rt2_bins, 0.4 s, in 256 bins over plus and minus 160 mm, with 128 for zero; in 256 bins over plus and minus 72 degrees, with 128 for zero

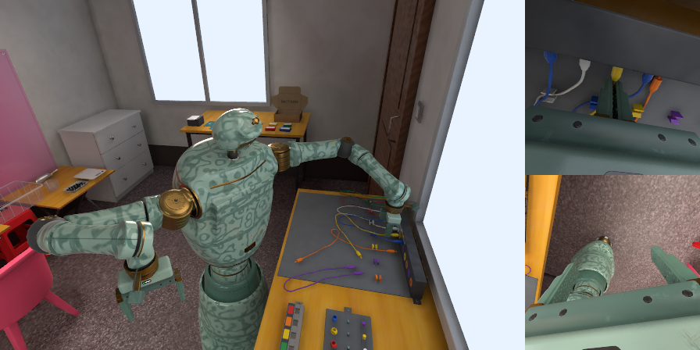R 298 -427 259, 0 1 -100, -36 -93 -1, 110. L 518 454 39, -1 0 -100, 50 -87 0, 3. Base. Camera 825 -556 860, -63 61 -48, 71 70 -5

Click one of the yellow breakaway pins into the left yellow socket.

0 128 128 128 128 128 128 0 133 131 131 128 128 128 255 128 128 128
